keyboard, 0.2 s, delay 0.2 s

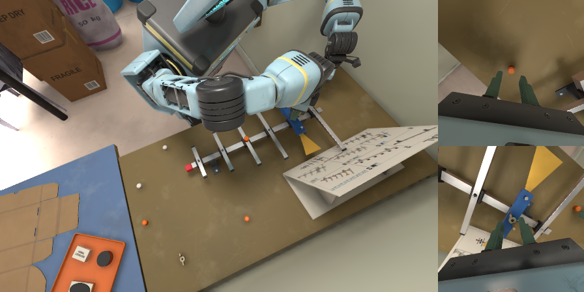R 225 631 411, 0 100 0, 41 0 91, 32. L 380 714 602, 0 100 0, -45 0 -89, 36. Base. Camera 779, -8 91 41, 100 9 0

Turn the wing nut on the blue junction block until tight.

R> a1 f1 s1
